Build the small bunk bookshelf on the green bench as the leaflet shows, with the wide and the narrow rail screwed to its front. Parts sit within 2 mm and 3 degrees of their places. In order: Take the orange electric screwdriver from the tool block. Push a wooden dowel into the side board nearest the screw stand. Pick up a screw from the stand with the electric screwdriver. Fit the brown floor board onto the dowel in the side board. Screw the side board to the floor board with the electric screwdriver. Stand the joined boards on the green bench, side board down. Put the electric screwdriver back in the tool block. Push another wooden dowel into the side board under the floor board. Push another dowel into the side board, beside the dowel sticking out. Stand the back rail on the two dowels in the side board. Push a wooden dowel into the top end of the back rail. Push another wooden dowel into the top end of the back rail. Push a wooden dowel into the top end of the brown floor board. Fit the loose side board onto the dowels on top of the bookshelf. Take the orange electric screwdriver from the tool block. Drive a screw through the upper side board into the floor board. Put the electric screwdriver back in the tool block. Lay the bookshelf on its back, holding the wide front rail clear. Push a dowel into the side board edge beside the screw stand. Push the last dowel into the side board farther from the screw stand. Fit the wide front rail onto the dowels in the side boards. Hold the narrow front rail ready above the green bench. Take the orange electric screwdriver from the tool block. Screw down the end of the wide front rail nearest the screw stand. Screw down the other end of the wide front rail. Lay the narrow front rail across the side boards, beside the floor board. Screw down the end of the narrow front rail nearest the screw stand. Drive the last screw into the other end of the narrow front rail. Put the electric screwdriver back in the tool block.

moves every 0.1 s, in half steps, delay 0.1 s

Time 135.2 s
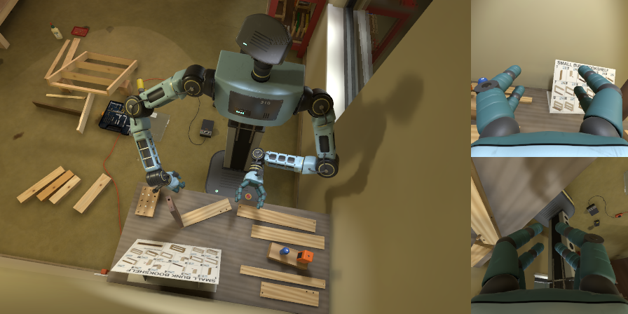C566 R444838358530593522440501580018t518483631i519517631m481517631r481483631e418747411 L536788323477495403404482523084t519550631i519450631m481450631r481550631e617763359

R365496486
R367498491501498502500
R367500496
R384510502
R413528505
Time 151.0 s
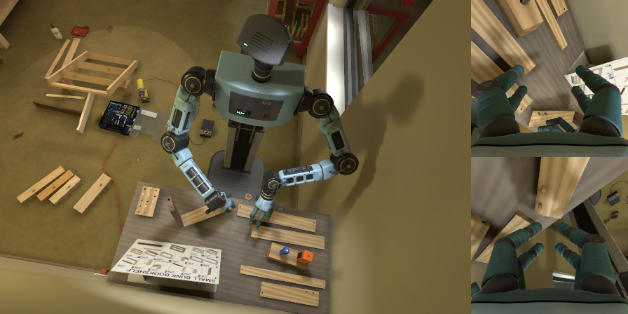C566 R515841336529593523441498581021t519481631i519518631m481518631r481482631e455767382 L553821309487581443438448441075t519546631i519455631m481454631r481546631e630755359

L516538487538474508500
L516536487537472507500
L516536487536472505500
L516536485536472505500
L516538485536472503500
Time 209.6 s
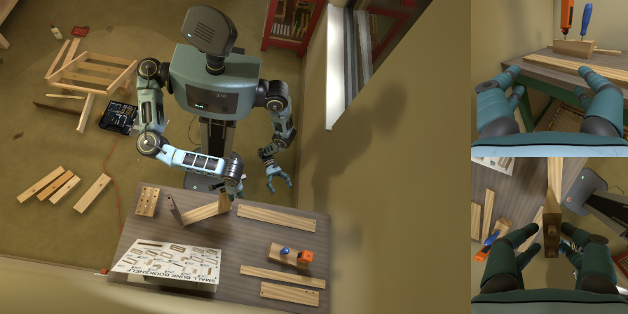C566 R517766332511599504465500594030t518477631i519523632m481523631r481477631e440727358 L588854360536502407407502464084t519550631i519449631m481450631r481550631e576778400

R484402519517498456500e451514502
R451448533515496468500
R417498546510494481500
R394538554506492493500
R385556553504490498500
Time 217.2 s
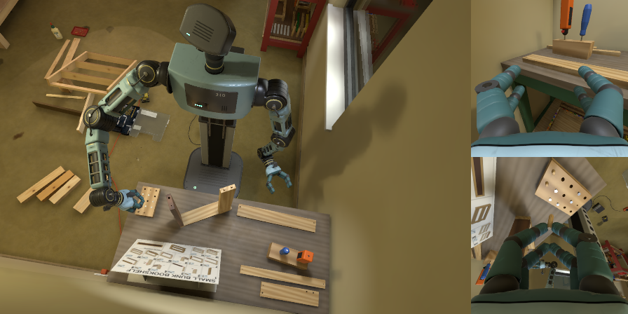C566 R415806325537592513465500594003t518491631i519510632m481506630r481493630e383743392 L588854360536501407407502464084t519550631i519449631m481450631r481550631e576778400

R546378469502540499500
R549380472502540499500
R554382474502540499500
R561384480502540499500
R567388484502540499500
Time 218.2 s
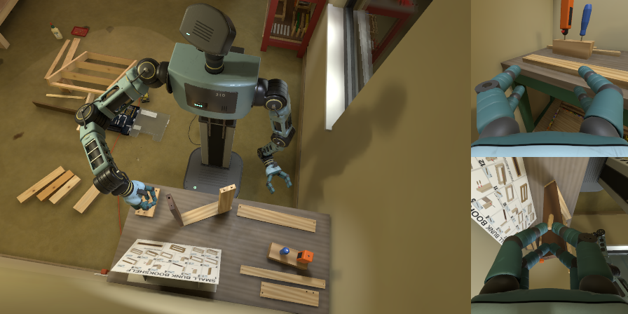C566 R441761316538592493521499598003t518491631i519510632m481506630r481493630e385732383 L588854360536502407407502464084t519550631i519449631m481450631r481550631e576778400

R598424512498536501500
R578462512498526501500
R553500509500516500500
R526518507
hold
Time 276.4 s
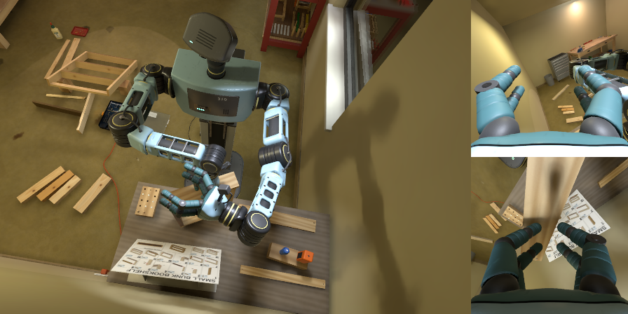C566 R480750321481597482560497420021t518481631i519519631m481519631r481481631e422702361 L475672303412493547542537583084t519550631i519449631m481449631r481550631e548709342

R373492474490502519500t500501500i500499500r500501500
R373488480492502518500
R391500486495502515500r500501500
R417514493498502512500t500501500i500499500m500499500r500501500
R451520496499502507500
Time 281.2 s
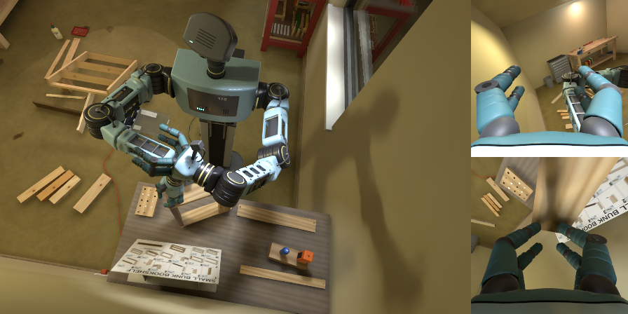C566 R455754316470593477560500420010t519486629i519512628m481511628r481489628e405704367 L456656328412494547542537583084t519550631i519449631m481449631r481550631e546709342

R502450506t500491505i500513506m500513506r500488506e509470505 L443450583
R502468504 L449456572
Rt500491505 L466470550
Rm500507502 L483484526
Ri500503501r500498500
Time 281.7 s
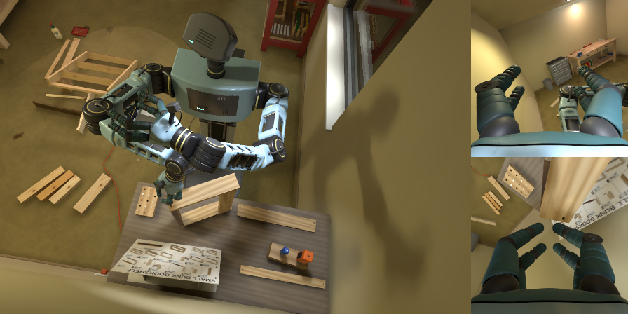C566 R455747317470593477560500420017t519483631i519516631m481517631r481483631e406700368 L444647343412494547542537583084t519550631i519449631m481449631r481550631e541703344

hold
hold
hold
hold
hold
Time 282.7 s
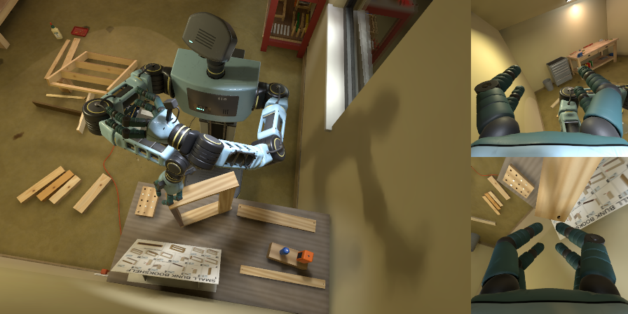C566 R455747317470593477560500420018t519483631i519517631m481517631r481483631e406700368 L444647342412493547542537583084t519550631i519449631m481449631r481550631e541703344

hold
hold
B500501503
B500504515
B501509532
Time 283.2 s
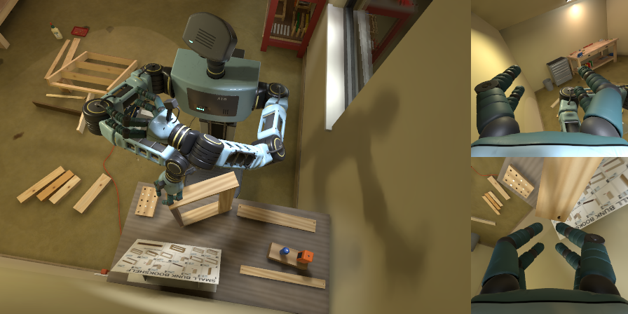C566 R457747316471593477561499421018t519483631i519517631m481517631r481483631e408700367 L445647342411494546541537584084t519550631i519449631m481449631r481550631e543703345

L512498502 B501514548
B501517559
B501519566
B501519568
B501518563
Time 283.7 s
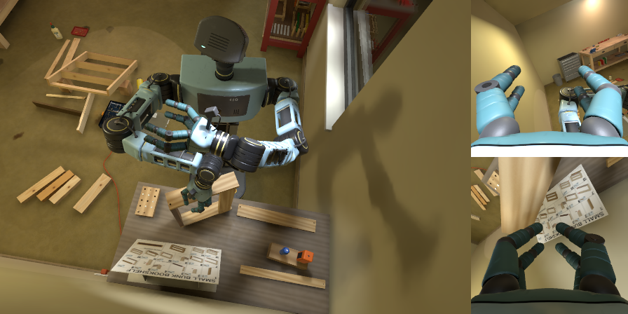C566 R494747308476593471576500436018t519483631i519517631m481517631r481483631e433700347 L478647331404493526522537590084t519550631i519449631m481449631r481550631e570703355

B501515553
B500511539
B500506521
R492500501 B501503510
B502504516
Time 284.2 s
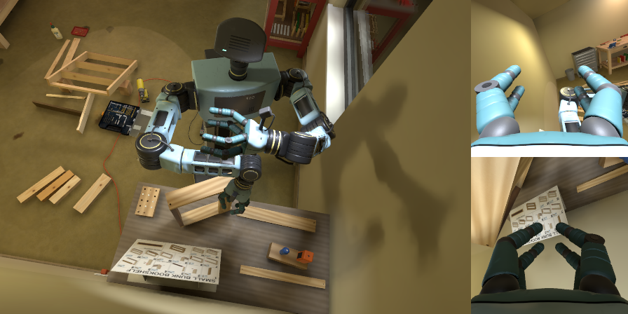C566 R515747309479593468584500445018t519483631i519517631m481518631r481483631e450700339 L496646329401493514510537592084t519550631i519449631m481449631r481550631e584703364

B504508532
B505512549
B507516561
B507518567
B507518568
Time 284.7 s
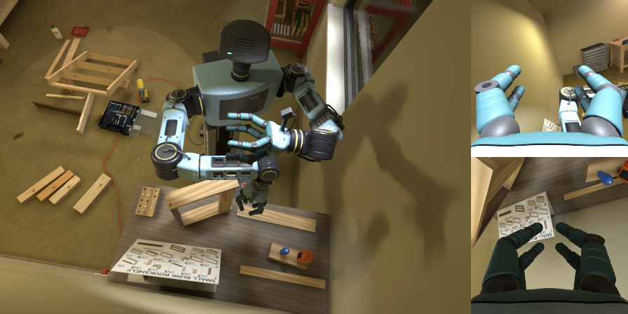C566 R544747309486593465592500462018t519483631i519517631m481518631r481483631e476700328 L522647326400493496493537593084t519550631i519449631m481449631r481550631e603703377

B507516563
B506514554
B504510540
B502506523
B501502511
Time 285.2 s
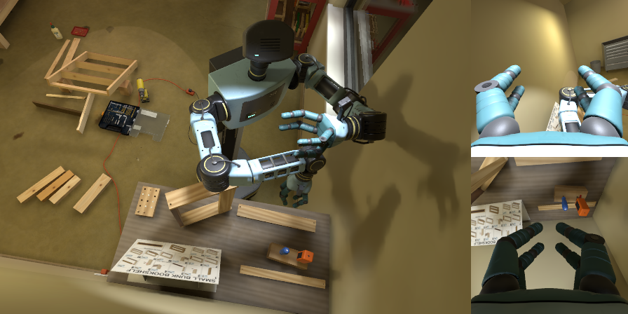C566 R572747316492593463598500478018t519483631i519517631m481518631r481483631e501700322 L547647329403493479478537590084t519550631i519449631m481449631r481550631e618703393

B503503515
B506506530
B510509547
B512512559
B513514566
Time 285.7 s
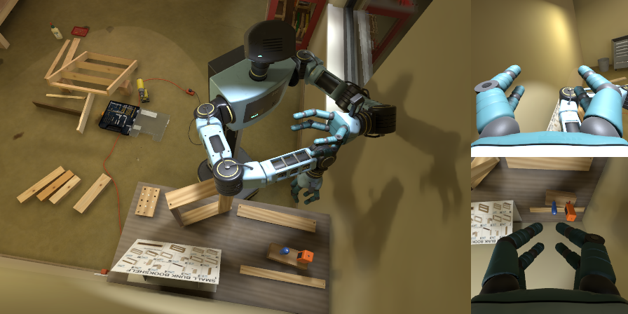C566 R587747320497593463599499489018t519483631i519517631m481518631r481483631e521700319 L560647329405494468468537587084t519550631i519449631m481449631r481550631e628703404

B513514567
B512513563
B510511553
B507507538
B504503521
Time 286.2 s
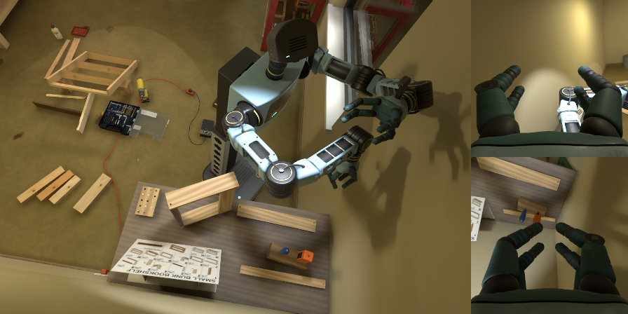C566 R623747337505593463599500512018t519483631i519517631m481518631r481483631e553700319 L595647341415493447449537577084t519550631i519449631m481449631r481550631e640703425

hold
hold
hold
hold
hold
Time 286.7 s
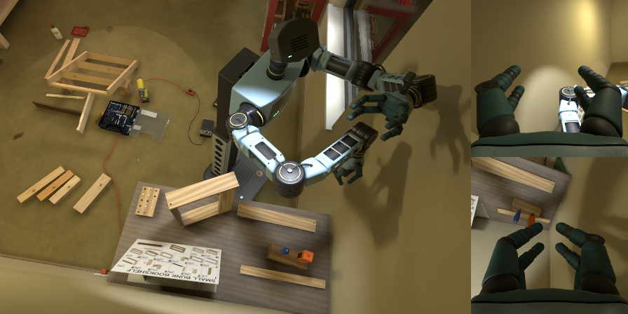C566 R623747337505593463599499513018t519483631i519517631m481518631r481483631e554700319 L595647340416494446448537577084t519550631i519449631m481449631r481550631e641703425

hold
R496508491503510497500t500488500i500512500m500512500r500488500
R490518476506520493500t500476500i500524500m500523500r500476500
R484530461508532488500t500477500i500524500m500523500r500476500
R481538454509538485500r500484499
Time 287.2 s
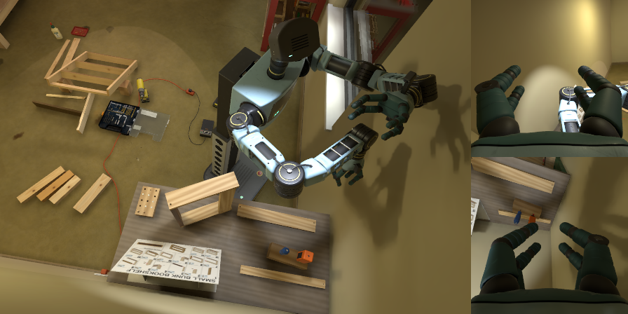C566 R622750334505594465600496504057t519462632i519535631m481535631r481465632e552701317 L596647341416493446448537577084t519550631i519449631m481449631r481550631e641703426

R481542447509542485500
R481542447510544487500i500503500
R481542447510546487500
R482542449510546487500
R481542447510546487500
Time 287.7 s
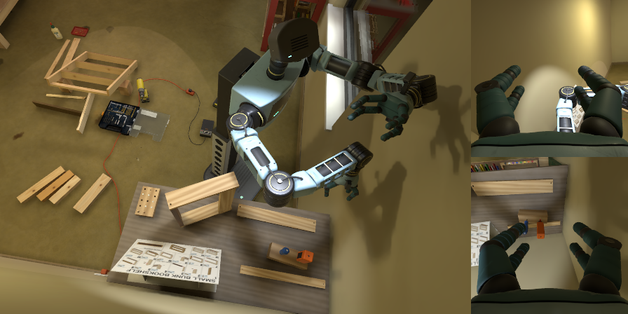C566 R619758324504595470596488474070t519457631i519543631m481542631r481457631e544707312 L596647340416493446448537577084t519550631i519449631m481449631r481550631e641703426

R481540447510544487500
R481540447511544489500
R481540447511544489500
R482542449509546490500
R482542449509546490500
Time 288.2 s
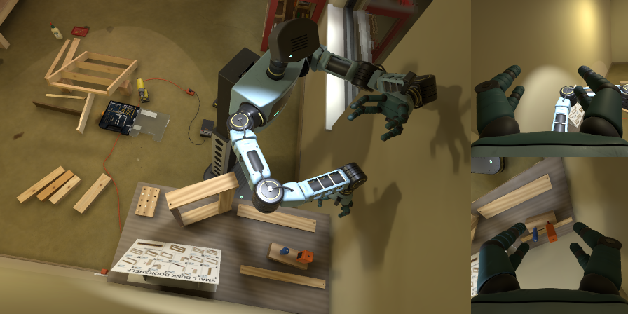C566 R615767312503597477580484443070t519457631i519543631m481542631r481457631e537713308 L595647340416493446448537577084t519550631i519449631m481449631r481550631e641703426

R483542448510546492500
R482542449510546492500
R482542449510546492500
R481542447508546493500
R481542447509546494500
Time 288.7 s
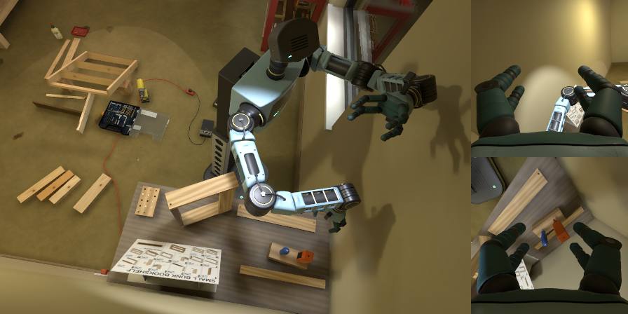C566 R611777300502599484555485418070t519457631i519543631m481542631r481457631e533718307 L595647340416493446448537577084t519550631i519449631m481449631r481550631e641703426

R482540449509546494500
R483540448509546494500
R483540448509546494500
R482542449509546496500
R482542449507546497500
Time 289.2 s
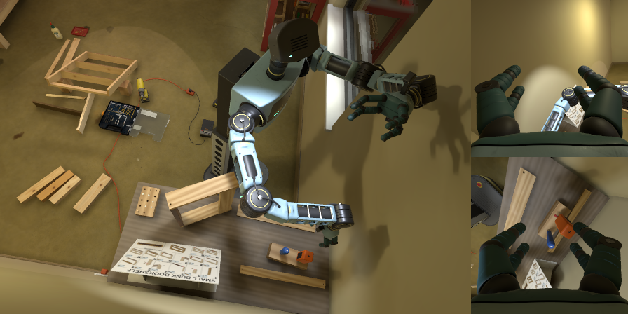C566 R608786288501599490522490403070t519457631i519543631m481542631r481457631e531722307 L595647340416493446448537577084t519550631i519449631m481449631r481550631e641703426

R482540449507546497500
R482540449508548499500
R482540449508548499500
R483540448506546500500
R484536455506540500500
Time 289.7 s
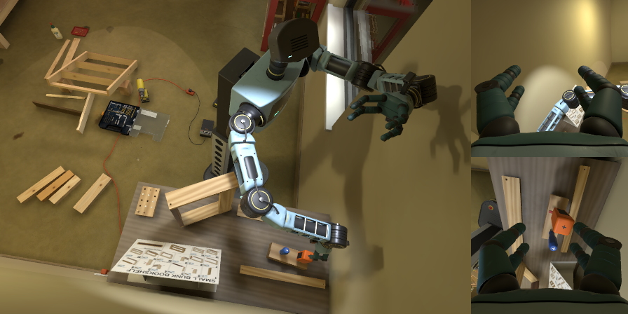C566 R604796277500600497487497401070t519457631i519543631m481542631r481457631e534727307 L595647340416494446448537577084t519550631i519449631m481449631r481550631e641703426

R487530462504534500500
R491518478502522499500
hold
R498500501
hold
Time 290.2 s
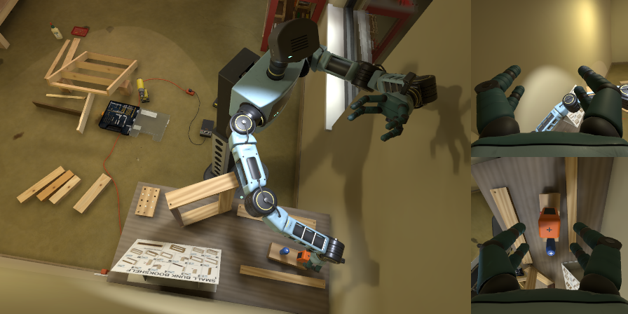C566 R602801270500600500468500405070t519457631i519543631m481542631r481457631e536729308 L595647340416493446448537577084t519550631i519449631m481449631r481550631e641703426

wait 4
R500496504
hold
hold
R500498504
R500498504
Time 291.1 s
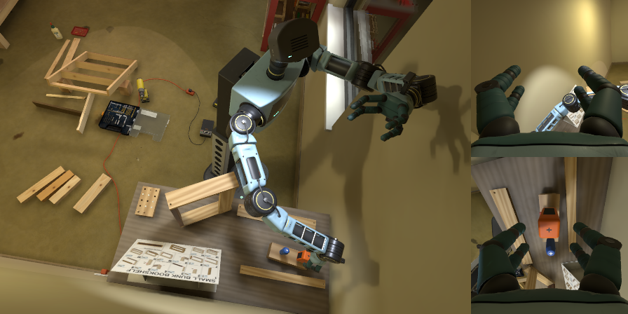C566 R602801270500600500469500405070t519457631i519543631m481542631r481457631e536729308 L595647340416493446448537577084t519550631i519449631m481449631r481550631e641703426

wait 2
R498520505
R498544505499502503500
R498564505
R499570503
R499572503
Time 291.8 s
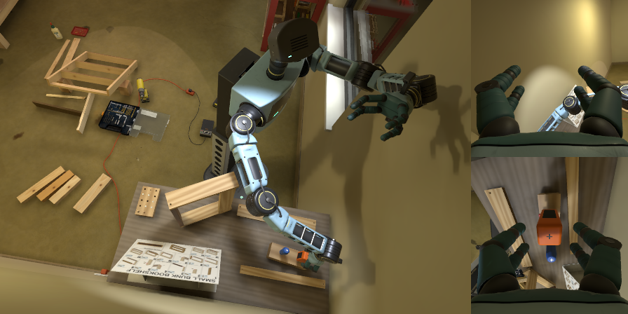C566 R602812270499600500468499405070t519457631i519543631m481542631r481457631e539733310 L595647340416493446448537577084t519550631i519449631m481449631r481550631e641703426

R500568504
R498558505
R498546505
R498536505
R497526503
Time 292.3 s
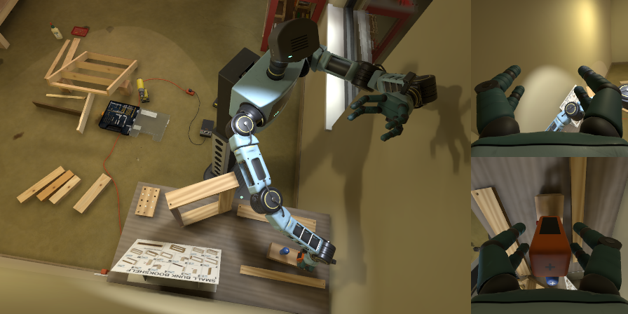C566 R602824270499600500468499405070t519457631i519543631m481542631r481457631e544740313 L595647340416493446448537577084t519550631i519449631m481449631r481550631e641703426

hold
R499504503
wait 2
R498498505
hold
Rt500504500i500495500m500495500r500505500
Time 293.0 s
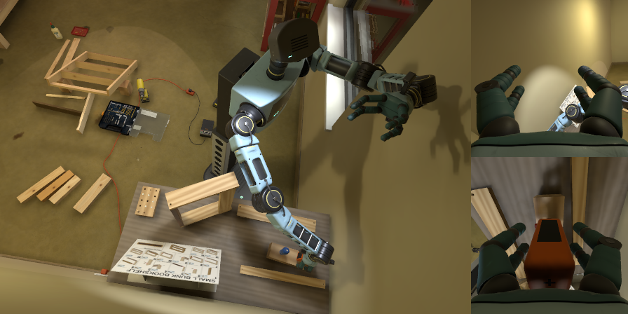C566 R602825270499600499468499405070t519457631i519543631m481542631r481457631e545741314 L595647340416493446448537577084t519550631i519449631m481449631r481550631e641703426

hold
Rt500504500m500495500r500505500
Rt500505500i500495500m500495500r500505500
Rt500505500i500495500m500495500r500505500
Rt500505500i500495500m500495500r500505500
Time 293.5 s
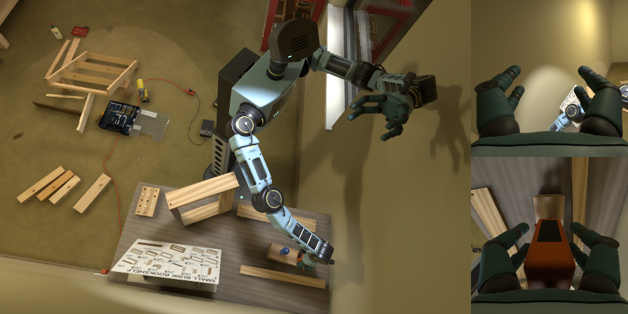C566 R602825270499600499468499405056t519464631i519536631m481536631r481464631e545741314 L595647340416493446448537577084t519550631i519449631m481449631r481550631e641703426

Rt500505500i500495500m500495500r500505500
Rt500505500i500495500m500495500r500505500
Rt500505500i500495500m500495500r500505500
Rt500505500i500495500m500495500r500505500
Rt500506500i500495500m500495500r500505500
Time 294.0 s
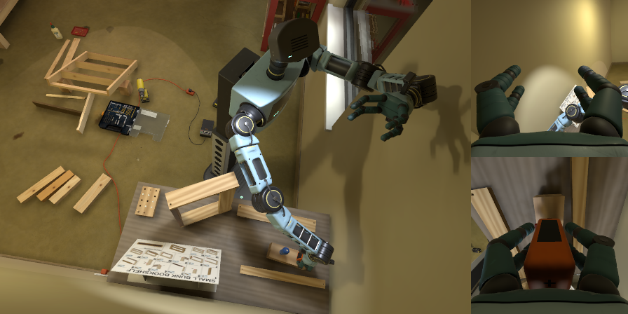C566 R602825270499600499468499405042t519471631i519530631m481529631r481471631e545741314 L595647340416493446448537577084t519550631i519449631m481449631r481550631e641703426

Rt500506500i500494500m500495500r500505500
Rt500502500i500498500m500498500r500502500
Rt500518494i500472490m500472490r500527491
Rt500534483i500451471m500451471r500548472
Rt500543473i500443452m500443452r500556453
Rt500541474i500443452
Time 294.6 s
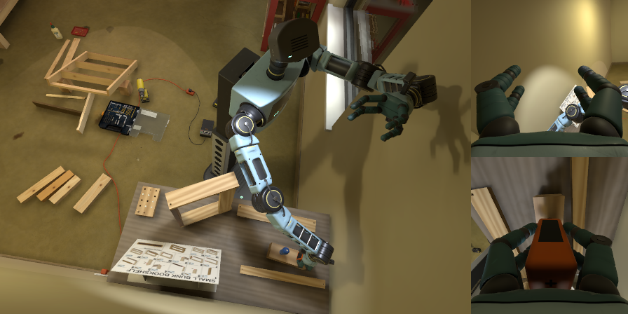C566 R601825270499600499468499405034t519476630i519527631m481525631r481475631e545741314 L595647340416493446448537577084t519550631i519449631m481449631r481550631e641703426

Ri500443451
Rm500445453
Ri500443452
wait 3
R500464504
R500432504
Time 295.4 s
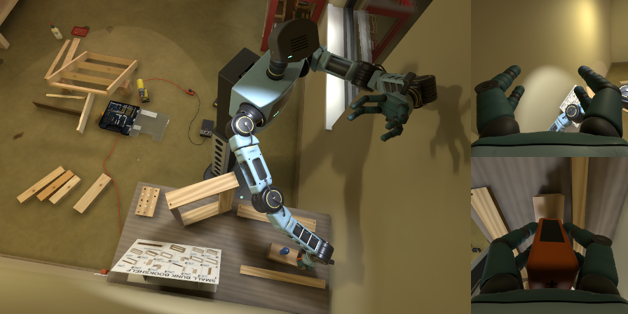C566 R602823270498600499468499405034t520477630i519527631m481525631r481475631e545741314 L596647340416493446448537577084t519550631i519449631m481449631r481550631e641703426

R500394504e465442473
R499374507
R499362509
R499358513
R501358519t498539476
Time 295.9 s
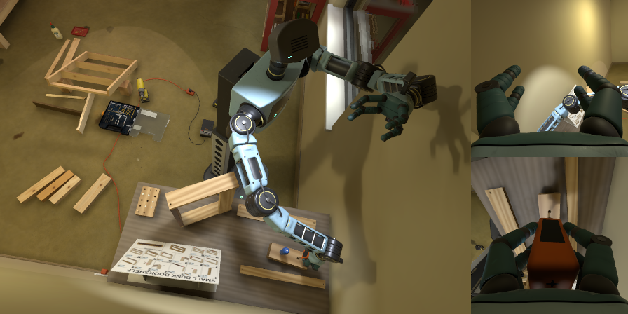C566 R602800271499600499468499405034t520477630i519527631m481525631r481475631e536728308 L595647340416493446448537577084t519550631i519449631m481449631r481550631e641703426

R502358525
R501360530
R503362533t500539476i500443451
R502376532
R502394527
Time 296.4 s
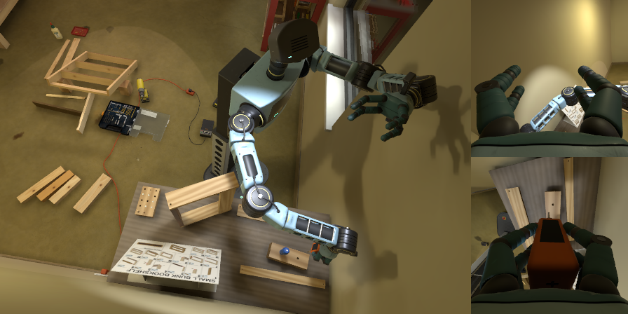C566 R603771276499600499468499405034t520477630i519527631m481525631r481475631e532717307 L595647340416493446448537577084t519550631i519449631m481449631r481550631e641703426

R500430517
R500462511
hold
R500492504
hold
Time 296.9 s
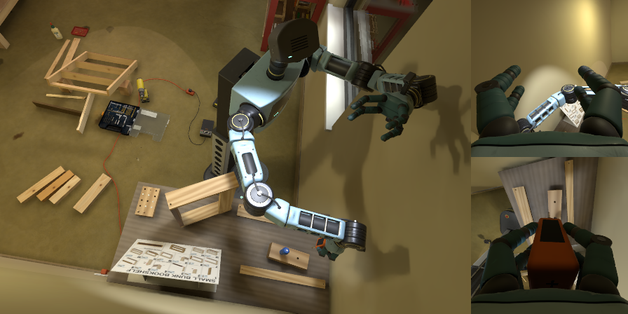C566 R603763277499600499468499405034t520477630i519527631m481525631r481475631e532714307 L595647340416493446448537577084t519550631i519449631m481449631r481550631e641703425

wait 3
R498496505
R498496505
hold
hold
B499499496
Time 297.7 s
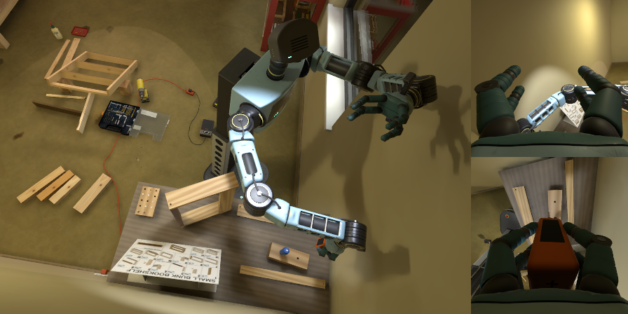C566 R603763278499600499468499405034t520477630i519527631m481525631r481475631e532714307 L595647340416493446448537577084t519550631i519449631m481449631r481550631e641703426

B495495483
B489490466
B483485451
B479482439
B477480433
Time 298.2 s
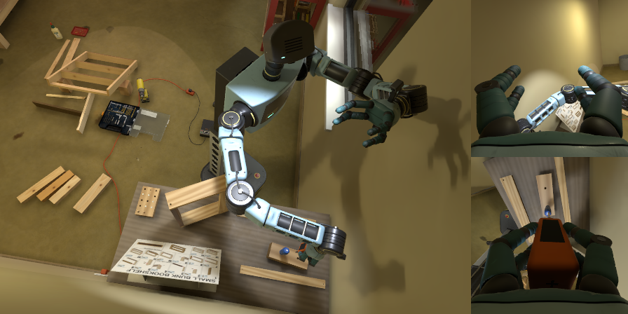C566 R574763270498600499455499411034t520477630i519527631m481525631r481475631e506714309 L575647333409493458459537583084t519550631i519449631m481449631r481550631e630703412

B477480433
Rt498538477i501443451m501445453r501555453 B479482438
B483485448
B488489463
Ri501443450m501445452r501555453 B494494481
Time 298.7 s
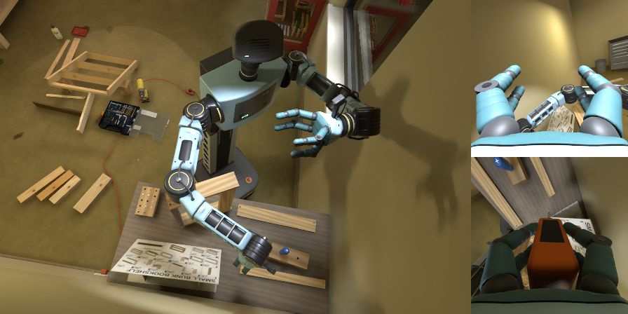C566 R524762267499600500438499422034t518477630i519527631m481525631r481475631e469714318 L538647328403494478477537590084t519550631i519449631m481449631r481550631e611703393

B497497489
B497493482
B494487466
B490480450
B487476438
